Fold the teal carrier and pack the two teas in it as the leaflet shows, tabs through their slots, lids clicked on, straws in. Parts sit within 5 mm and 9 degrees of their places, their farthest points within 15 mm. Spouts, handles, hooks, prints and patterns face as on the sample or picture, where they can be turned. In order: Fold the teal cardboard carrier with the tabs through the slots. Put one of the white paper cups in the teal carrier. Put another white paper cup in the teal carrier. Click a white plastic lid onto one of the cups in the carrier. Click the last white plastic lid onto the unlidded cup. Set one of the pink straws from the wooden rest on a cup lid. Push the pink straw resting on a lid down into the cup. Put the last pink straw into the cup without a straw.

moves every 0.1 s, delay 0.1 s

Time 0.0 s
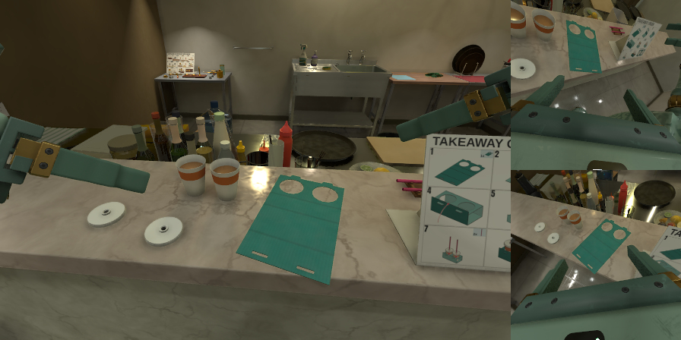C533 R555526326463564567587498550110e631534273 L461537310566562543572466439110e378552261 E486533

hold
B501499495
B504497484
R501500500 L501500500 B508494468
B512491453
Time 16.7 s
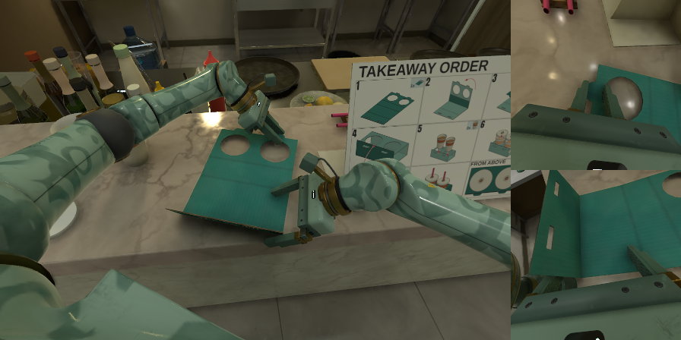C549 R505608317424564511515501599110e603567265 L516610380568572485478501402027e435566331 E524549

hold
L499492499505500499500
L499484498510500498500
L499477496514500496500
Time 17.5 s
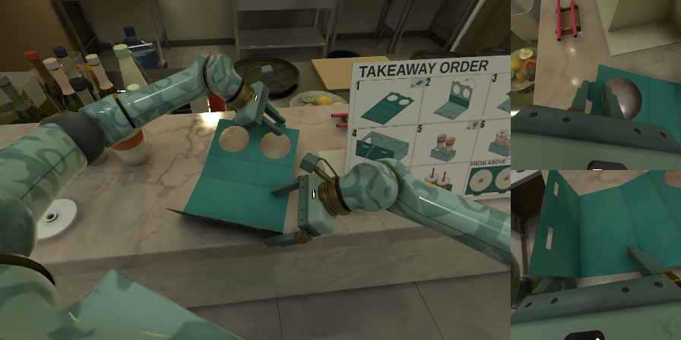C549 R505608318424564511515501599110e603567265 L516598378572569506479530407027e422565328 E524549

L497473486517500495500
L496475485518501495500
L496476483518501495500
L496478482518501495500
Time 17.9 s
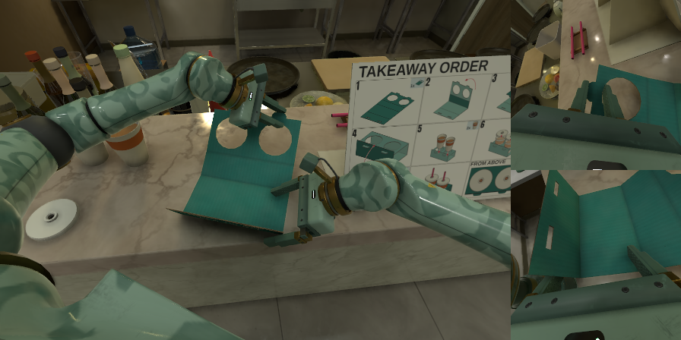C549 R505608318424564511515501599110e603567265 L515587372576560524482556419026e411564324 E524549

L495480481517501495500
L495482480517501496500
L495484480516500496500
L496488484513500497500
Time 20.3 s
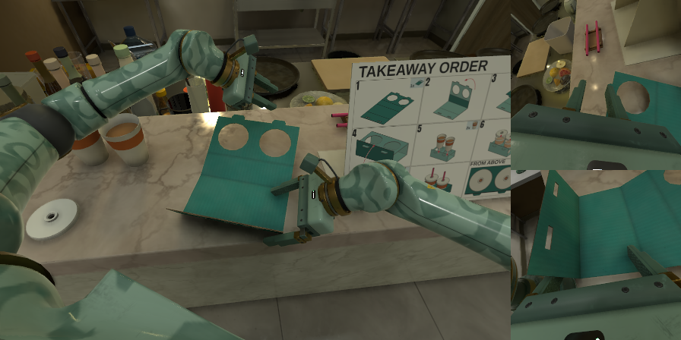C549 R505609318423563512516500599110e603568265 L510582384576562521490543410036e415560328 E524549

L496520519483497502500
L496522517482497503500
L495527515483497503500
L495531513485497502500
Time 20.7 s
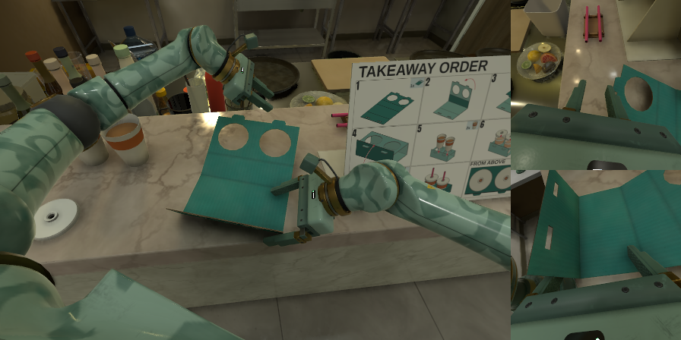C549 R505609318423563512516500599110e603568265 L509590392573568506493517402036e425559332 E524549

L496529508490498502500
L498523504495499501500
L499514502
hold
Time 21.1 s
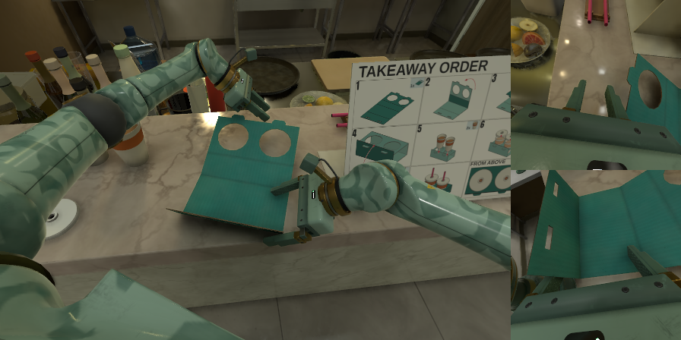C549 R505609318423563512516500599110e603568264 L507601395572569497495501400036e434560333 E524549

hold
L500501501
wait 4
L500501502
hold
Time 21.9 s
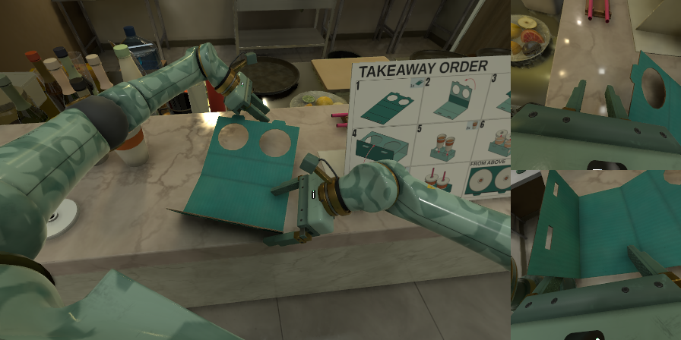C549 R505609318423563512516500599110e603568265 L507603395572570497495501400036e434561333 E524549

L500501502
hold
hold
hold
R501512498 L498497493
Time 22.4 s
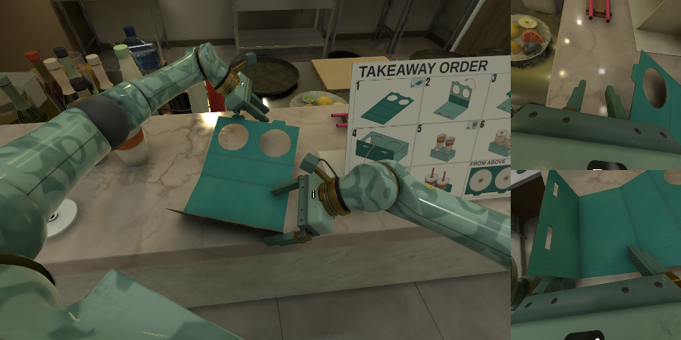C549 R505609318423563512516500599110e603568265 L507603395572570497495501400036e435561333 E524549

R501514499 L497494485500499500500
R501515499 L495491484
R501516499 L496487486
R501516499 L496481486
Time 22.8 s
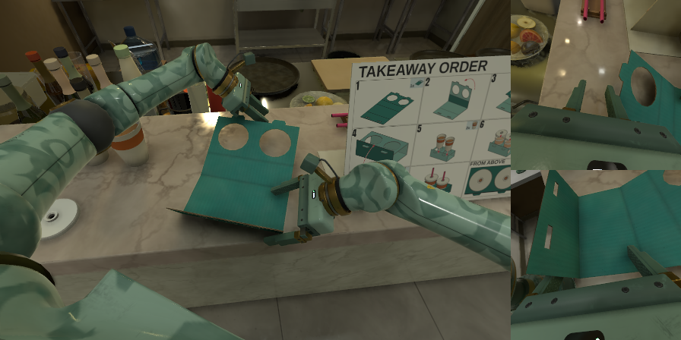C549 R506609319423563513515499599110e603568265 L506600390572570498496502400036e427562332 E524549

L494475483
L493473480
L492474478
L491476476
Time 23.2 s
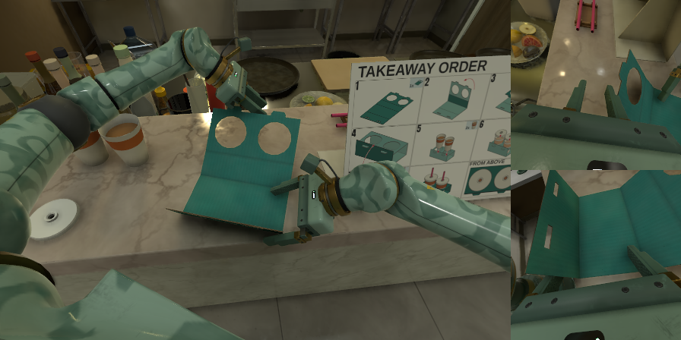C549 R505609319423562513515499599110e602569265 L504589383572570499497502400035e418558330 E524549

L491478474
L492479473
L492481472
L492484470
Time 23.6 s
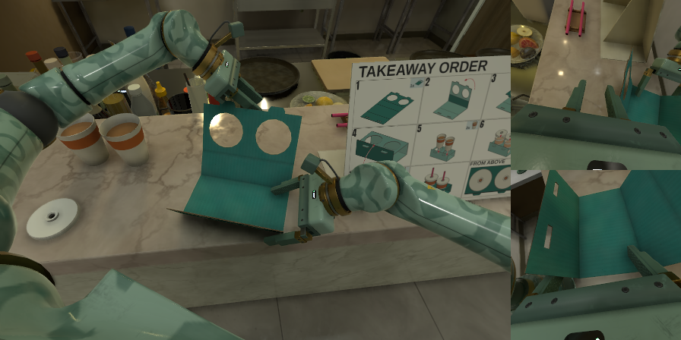C549 R506609319423562513515498599110e603568265 L501578372571570499497502400036e409555327 E524549

L492488468
L493492468
L493495469
L492498471
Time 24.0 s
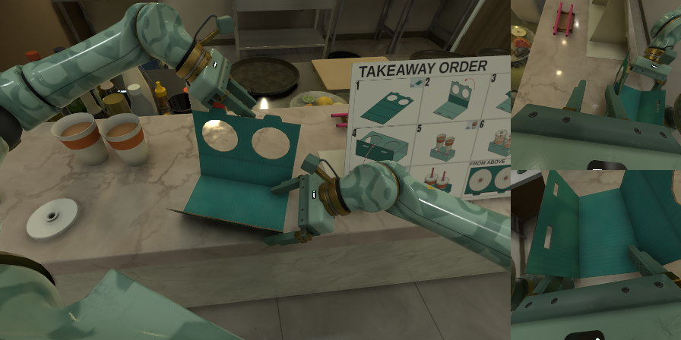C549 R506609319423562513515498599110e603568265 L497573357571570499497502400036e399552321 E524549

L491500474
L492503476
L493506478499500499500
L494509479
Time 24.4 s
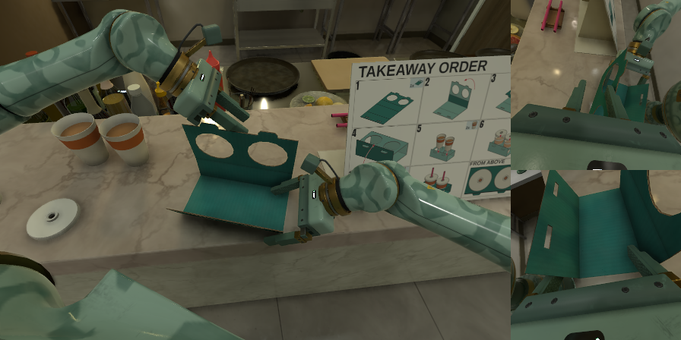C549 R505609319423562513515498599110e603568265 L494572344571570499496502400036e391550315 E524549

L495512479
L495515481
L496518483
L496521485
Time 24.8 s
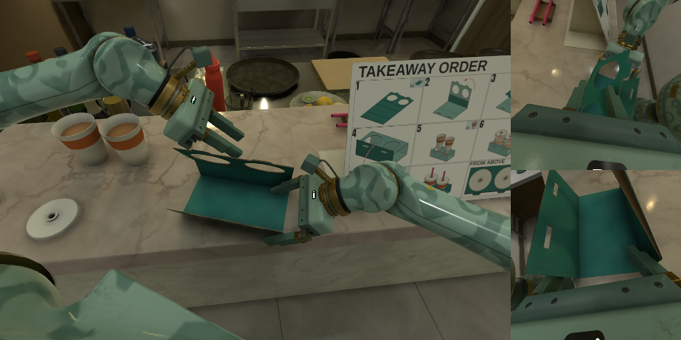C549 R505609319423562513515498599110e603569265 L491577335572569499497501400036e386548310 E524549

L497522488
L497524491
L498525493
L498523496
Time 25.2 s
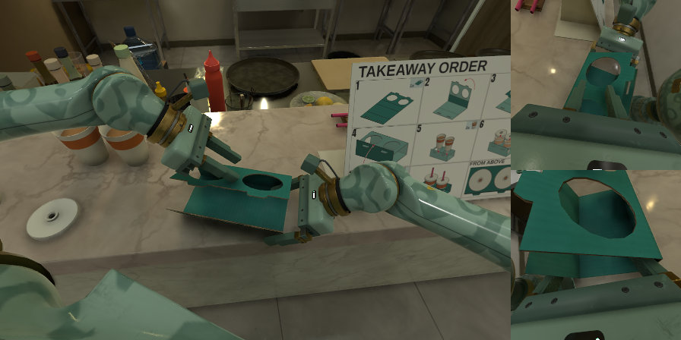C549 R505609319423562513515498599110e603569265 L490586328572569498497501400036e383547306 E524549

L499520499
L499513501
L500506502
hold
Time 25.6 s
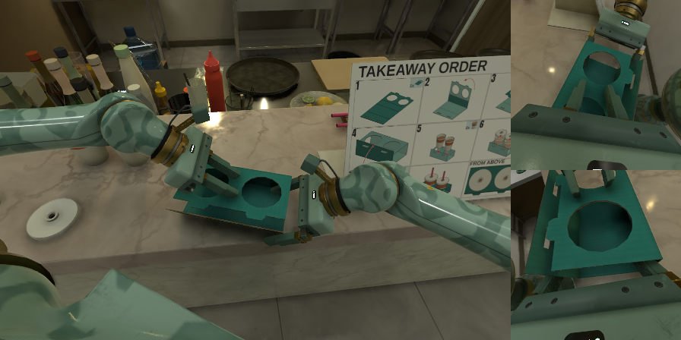C549 R505609319423562513515498599110e603569265 L490593326572569498496501400036e382549305 E524549

hold
hold
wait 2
L501501503
L501501504
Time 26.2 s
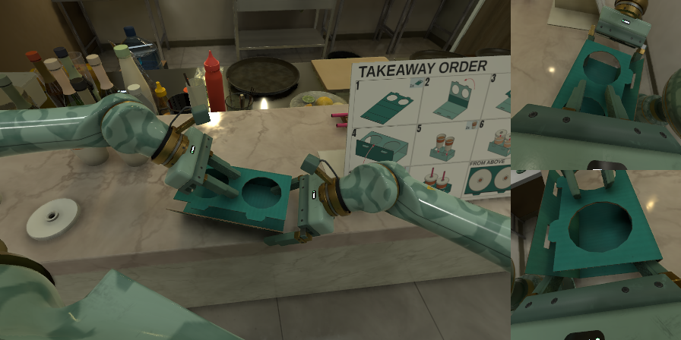C549 R505609319423562513515498599110e603569265 L490594326572570498496501400036e382549305 E524549

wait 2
L500501502
hold
R501516501 L500501504
R501516502 L501501506
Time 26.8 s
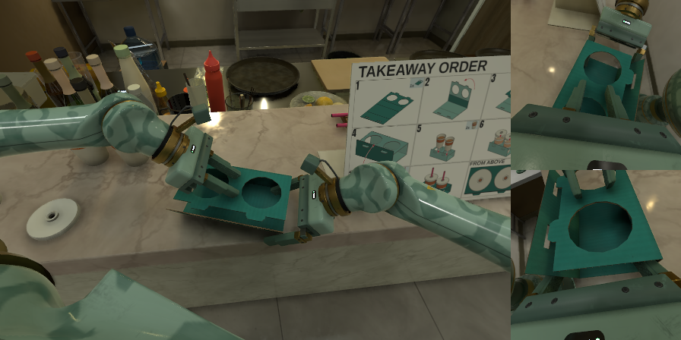C549 R505609319423562513515498599110e603569265 L490594327572570498496501400036e382549305 E524549

L501501506
hold
R502516502
hold
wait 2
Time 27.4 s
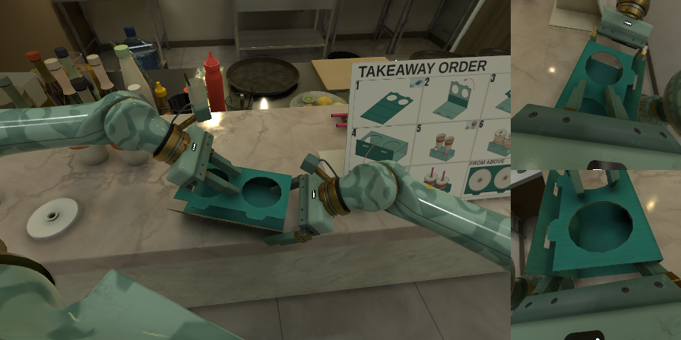C549 R505609319423562513515498599110e603569265 L490594328572569498496501400036e383550306 E524549

L501502504
hold
hold
L500502503
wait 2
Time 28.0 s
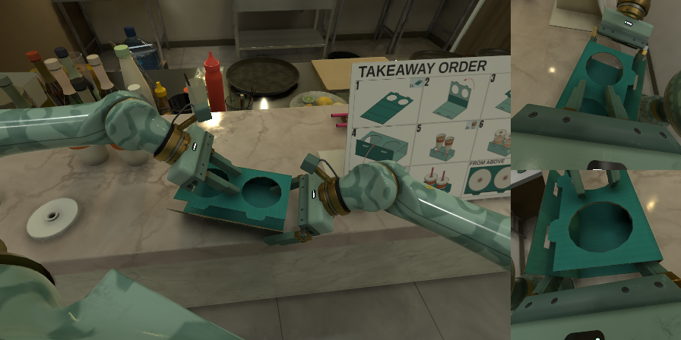C549 R505609319423562513515498599110e603569265 L490594328572569498496501400036e383550306 E524549

R502516504 L501501506
R503516506 L502501509
hold
hold
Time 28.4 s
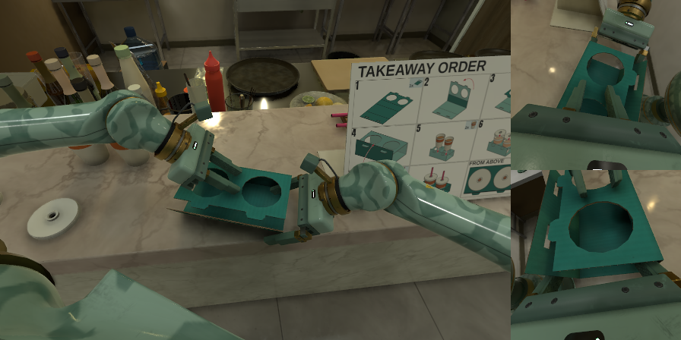C549 R505609320423562512514498599110e602569266 L490594329572569498496501400036e383550307 E524549

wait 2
L500502505
hold
L501503505
hold
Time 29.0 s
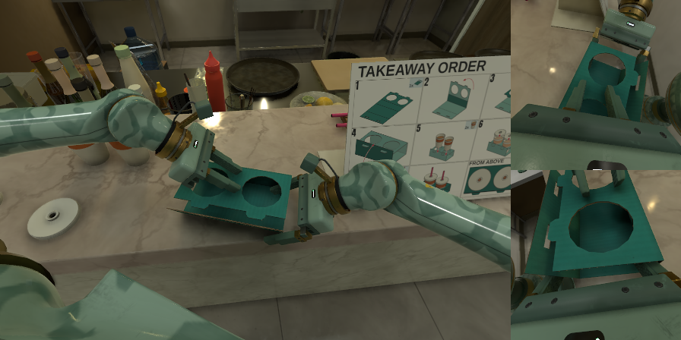C549 R505609320423562512514498599110e602569266 L490594330572569498496501400036e384551307 E524549

hold
L500502504
hold
R503516507 L501502507
R504516509 L501502509
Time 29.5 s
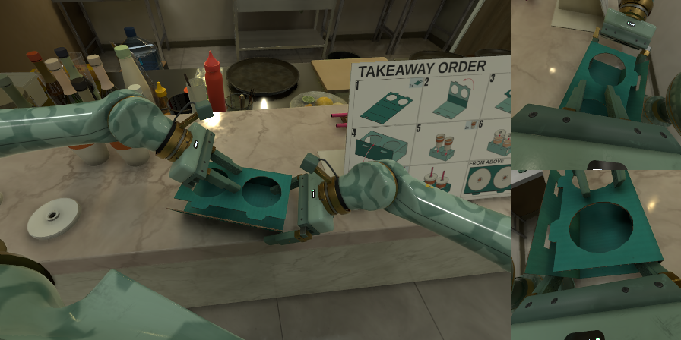C549 R505609320423562512514498599110e602569266 L490594330572569498496501400036e384551307 E524549

hold
L501502506
hold
hold
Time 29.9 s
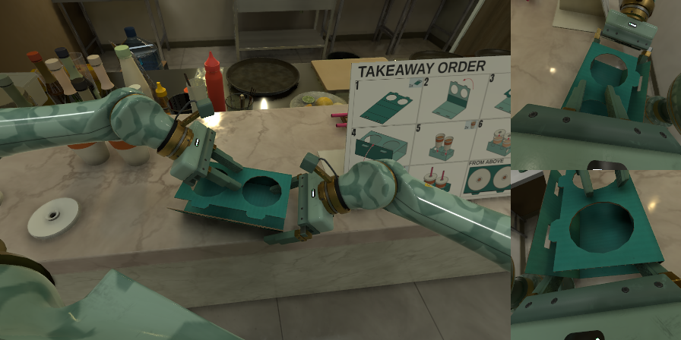C549 R505609320423562512513498599110e602569266 L491594331572569498496501400036e384551308 E524549

hold
hold
hold
L500502506
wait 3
R505516511 L501502508
R505516512 L502502510
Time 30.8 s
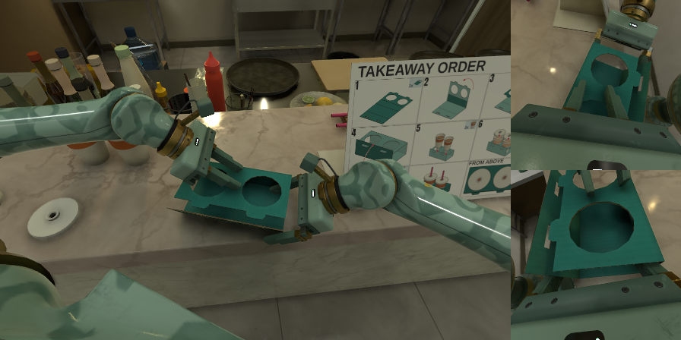C549 R505609320423562512513498599110e602569266 L490594332572569498496501400036e384551308 E524549

L502503509
hold
hold
hold
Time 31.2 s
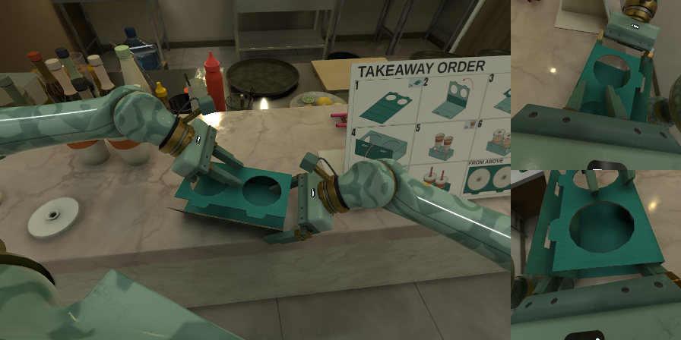C549 R505609320423562511513498599110e602569267 L491594333572569498496501400036e385552309 E524549

R506516514 L501502508
R506516515 L502502510
R506516516 L502503509
hold
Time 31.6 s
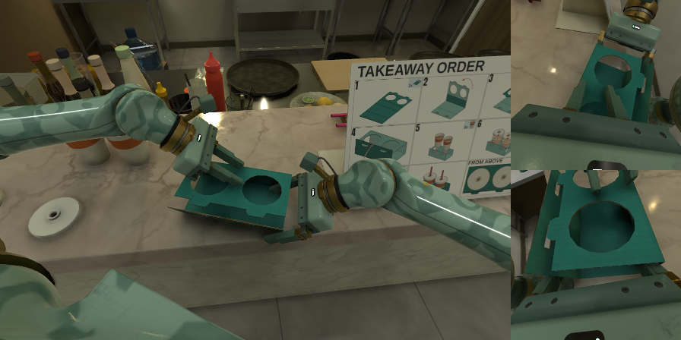C549 R505609321423562511513498599110e602569267 L491594334572569498496501400036e385552310 E524549

hold
R505516512 L500503507500500500500
R504516508 L500503507502500500500
R503515504490503498500 L501503506503500500500
R502515501 L501502504503500499500
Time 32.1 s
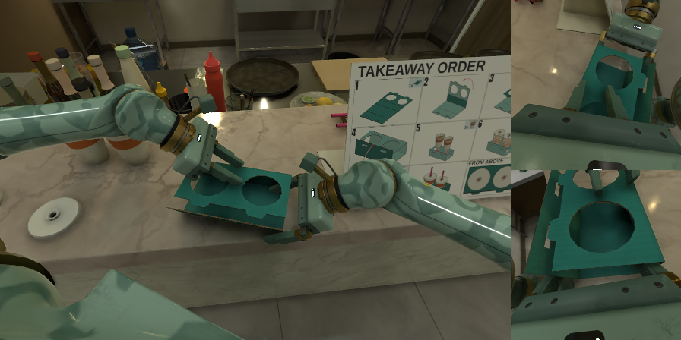C549 R505609320423562511513498599110e602569266 L491594334572569500496503400036e385552309 E524549

R502514501488503498500 L500501504503500499500
R502513501487503499500 L500501503503500499500
R502514502487502499500 L500501503503500500500
R502515501 L500501502503500500500
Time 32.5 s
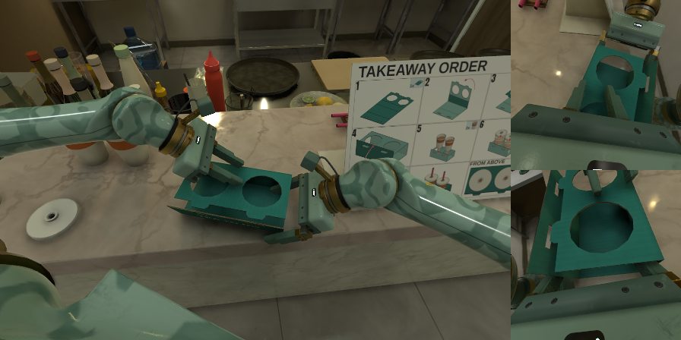C549 R506608319422562511514501599110e602568265 L491594334573568503496508400036e384551307 E524549

L500501501
hold
hold
hold
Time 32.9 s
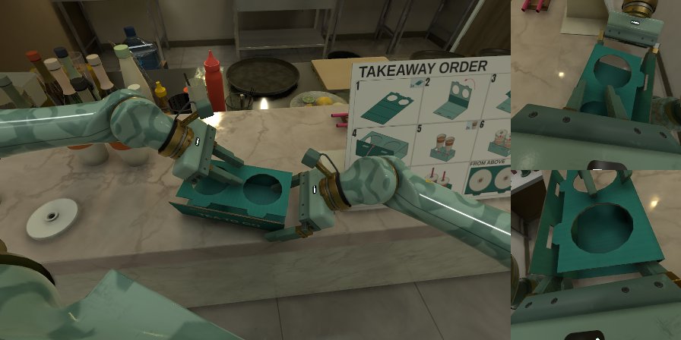C549 R506608320422562510515502599110e602568266 L491594334573568505496511401036e384551307 E524549

R501515498490501498490
R501515498490501498490
R501515498491501498481
hold
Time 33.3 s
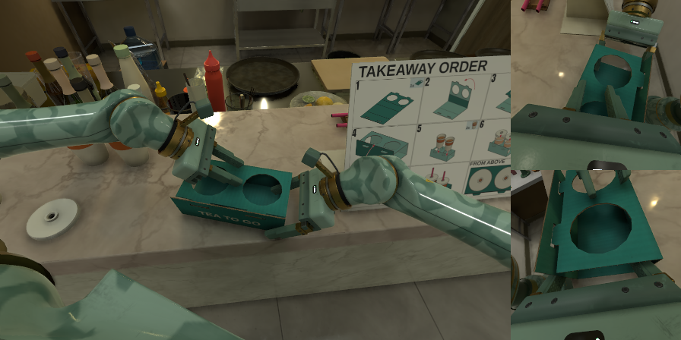C549 R506608320422562510515503599086e602568266 L491594334573568505496511401036e384551306 E524549

hold
hold
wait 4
R501513498492500497511 L500489502
R501510498 L500476502
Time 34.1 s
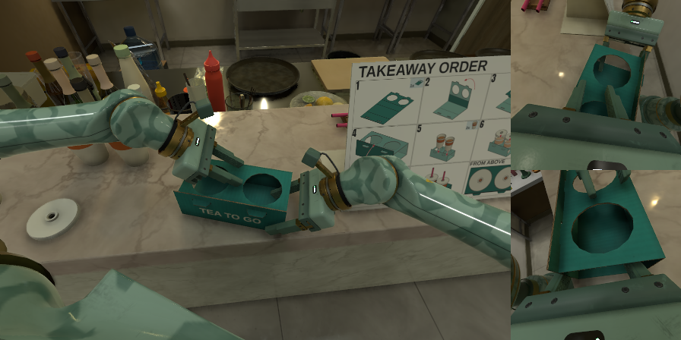C549 R506608320422562510515504599081e602568266 L491594334573568505496511401036e384551307 E524549

R500506498 L501468502
R500502497 L501468502
R501497495 L501476506
R503493493 L502486509500501500500
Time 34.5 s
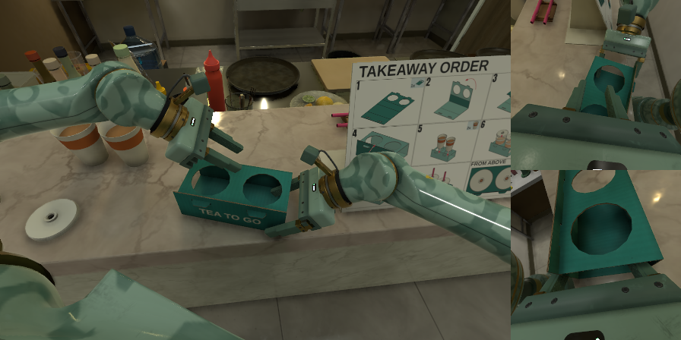C549 R506608319423564508515507599092e601567266 L491582334573568505497511401036e384548307 E524549

R506489488 L502494506
R509490482
R511490482
R513488486
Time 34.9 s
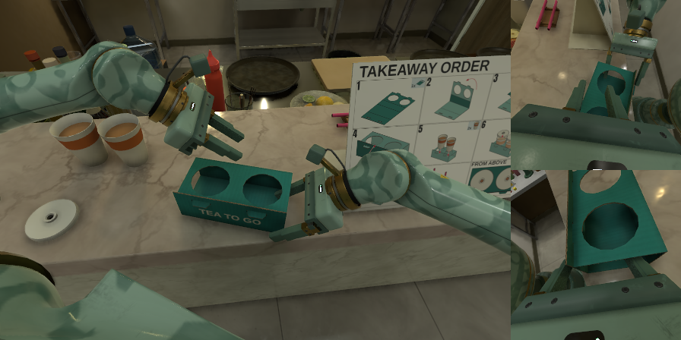C549 R508604314424565506516510598092e605564263 L492578336573568504496510401036e385548308 E524549

R518484488
R521482487499500501500
R518482489 L500500500
R513483492
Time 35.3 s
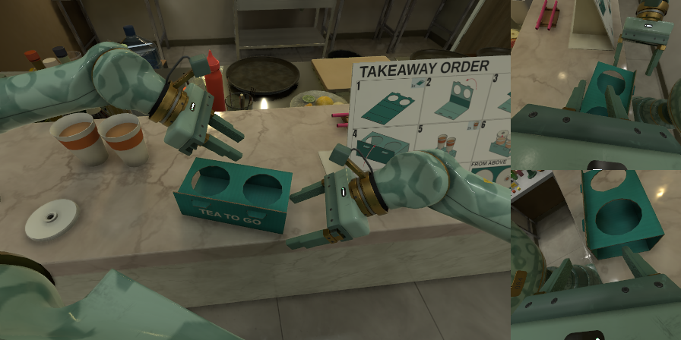C549 R516598309424564506516510598092e613561257 L492578336573568504496510401036e385548308 E524549

R511477495500500500500
R510470497
R507472501500502500500
R504479506500503500500
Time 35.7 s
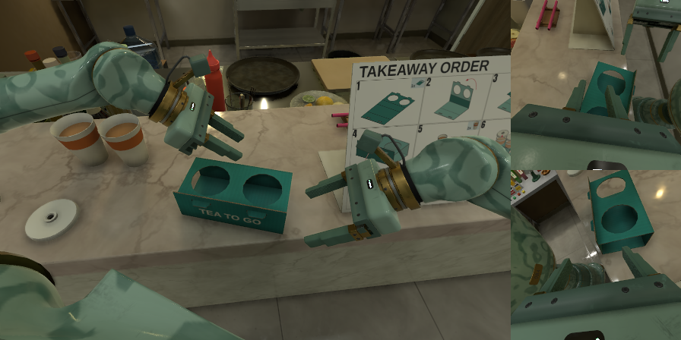C549 R521588306424564506516510598092e617555254 L492578336573568504496511401036e385548308 E524549

R501489505
hold
R500500500
hold
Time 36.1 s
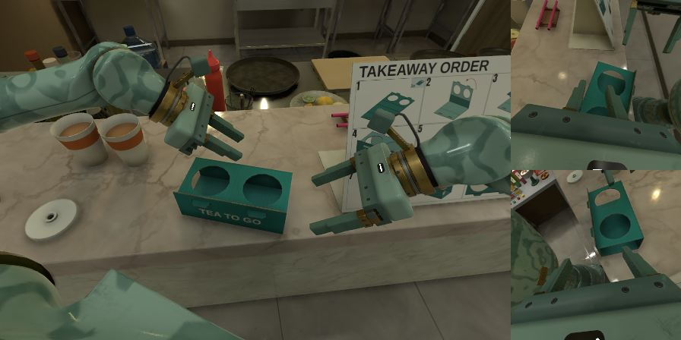C549 R522582308424564508518510598092e618553255 L492578336573568504496511401036e385548308 E524549

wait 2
L500500499
L500499497
L499498496
R500501500 L499498496
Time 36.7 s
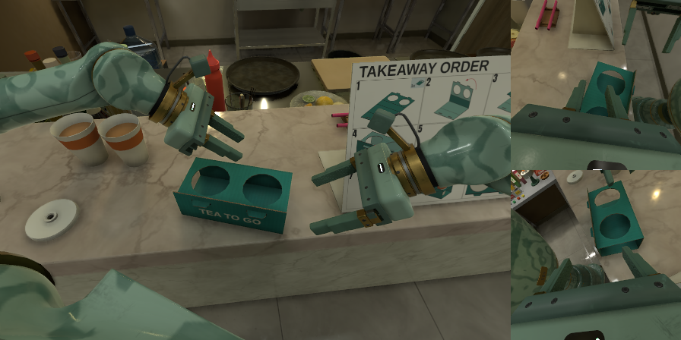C549 R522582308424564508518510598092e618553255 L492578336573568504496511401036e385548308 E524549

hold
hold
hold
B499501503
B497505513
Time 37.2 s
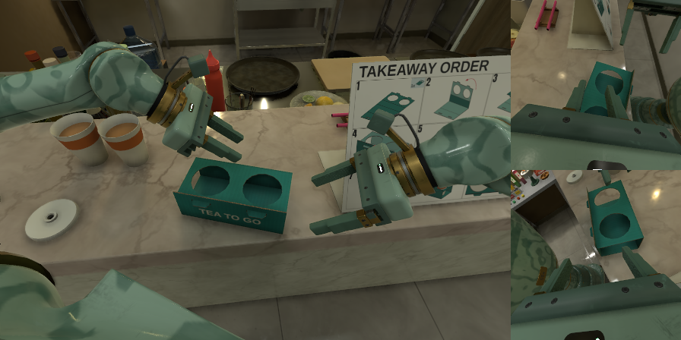C549 R522582308424564508518510598092e618553255 L491577335573568504496511401036e384547307 E524549

R499499499 B493510528
B490515542
B487520554
B484523563
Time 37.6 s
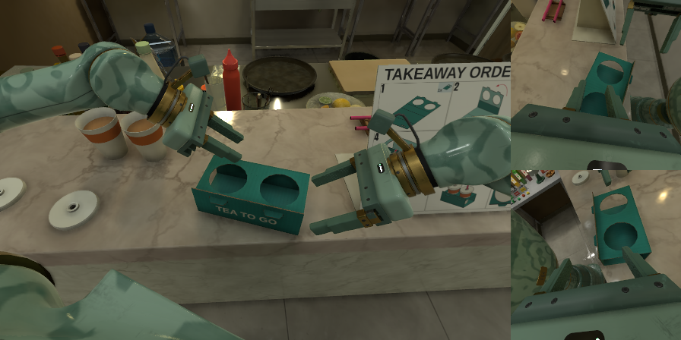C549 R522582308424564508518510598092e617553255 L491577335573568504496510401036e384547307 E524549

B482525569
B481525572
B481526572
B482524568
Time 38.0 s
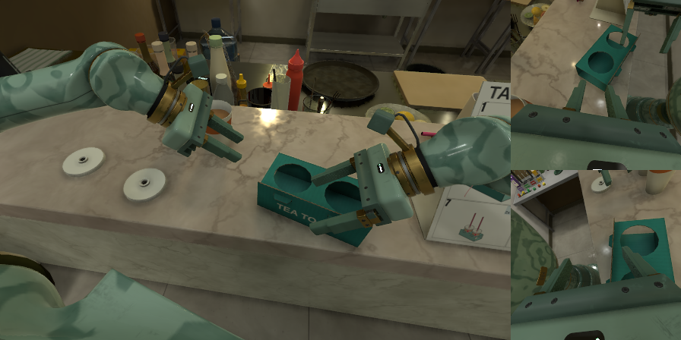C549 R522582308424564508518510598092e618553254 L491577335573568504496510401036e384547307 E524549

B484522563
B487519554
B490515541
B493510527
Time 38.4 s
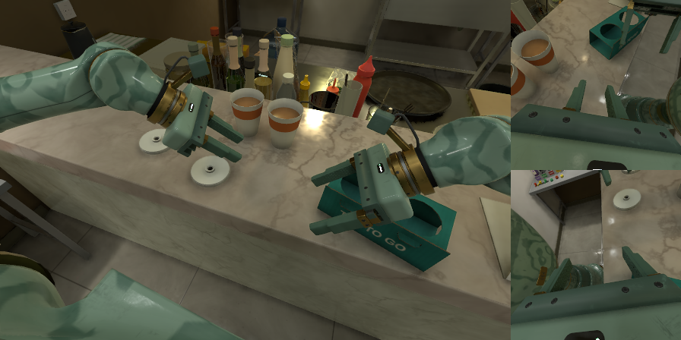C549 R522582308424565508518510598092e618553255 L492577335573568504496511401036e385547307 E524549

B497505513
hold
hold
hold
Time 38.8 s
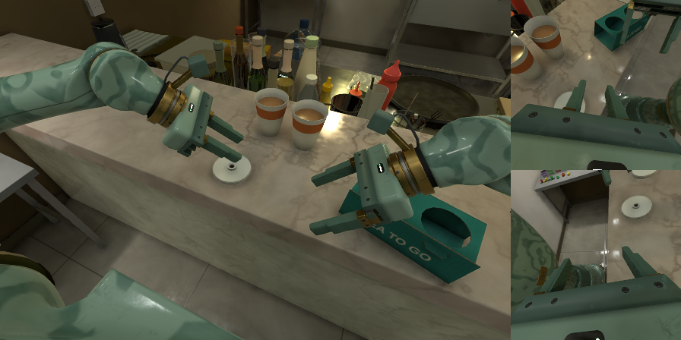C549 R522582308424565508518510598092e618553255 L491577335573568504496511401036e385547307 E524549

hold
R499500515502504500518
R502501533504509500500
R507499546504514499500
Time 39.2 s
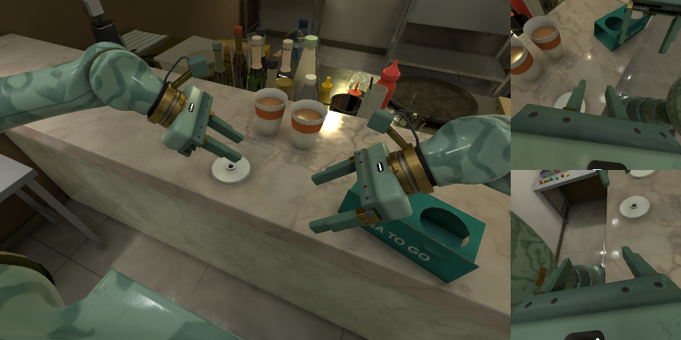C549 R522582311424564510521509597094e617553256 L491577335573568504496511401036e384548308 E524549

R511496553505517499500
R515493555505519500500
R519491555504519500500
R521490554504519500500
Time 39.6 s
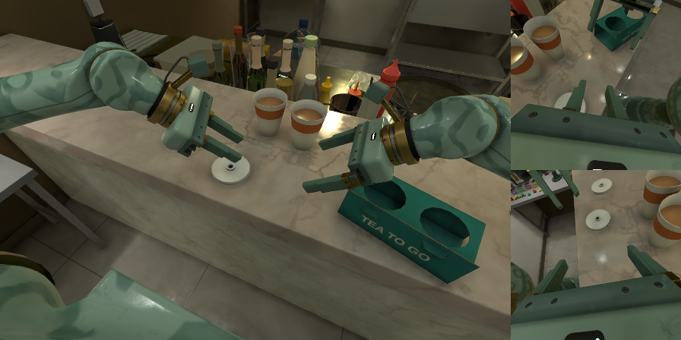C549 R526581332429563531543503590110e613552260 L491577335573568504496511401036e384547307 E524549

R522490554504519500500
R522491552503519500500
R518493548503517501500
R509499538502512501500
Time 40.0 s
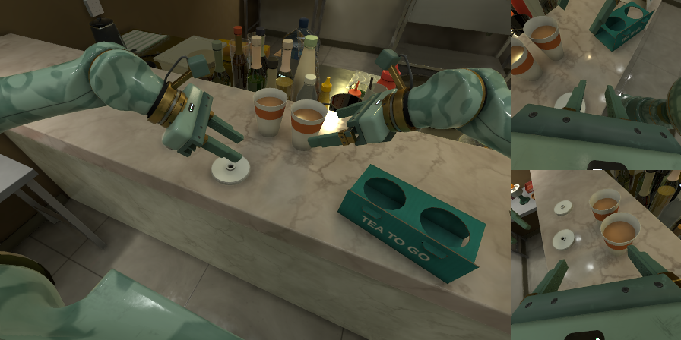C549 R535577355440561551565501576110e608550266 L491577335573568504496511401036e384547307 E524549

R501504525502506500500
R499504513501503500500
R499501504
hold
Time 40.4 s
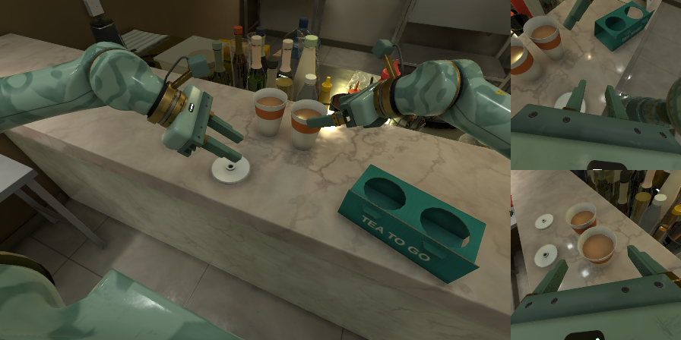C549 R537578367445560559573500568110e602550271 L491577335573568504496511401036e384547307 E524549

hold
hold
R494508507
R487516513
